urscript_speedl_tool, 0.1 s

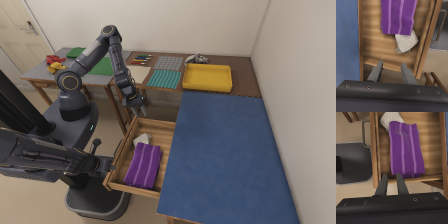R -305 709 330, 22 93 30, 97 -18 -17, 21. L -189 664 632, 23 97 -9, -96 25 16, 44. Base. Camera 1589, -3 72 69, 100 5 0

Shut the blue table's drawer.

speedl(in_tool([0.032, -0.073, 0.050, 0.11, -0.05, 0.04]), a=5) # right
rq_move(225) # right
speedl(in_tool([0.000, 0.000, 0.000, 0.00, 0.00, 0.00]), a=5) # left
rq_move(152) # left
set_base([0.000, 0.000, 0.00])
